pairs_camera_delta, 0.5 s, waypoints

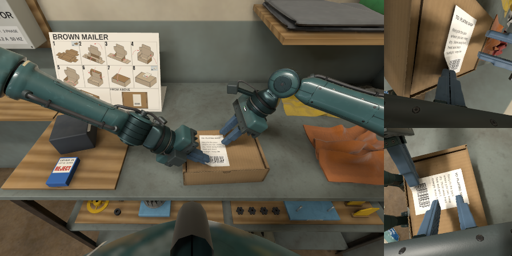R 97 23 535, -52 59 61, -5 -74 68, 28. L 33 85 507, 75 40 52, 65 -56 -51, 0. Base. Head 0 46. Camera 514, 0 -70 -72

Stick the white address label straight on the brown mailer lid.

R: position x=-34 y=+17 z=+15 rotation rx=+0.0 ry=+0.4 rz=+0.4 | L: position x=+0 y=+0 z=+1 | base forward=+0 left=+0 turn_left=+0.0 | head pan=+0.1 tilt=+0.0
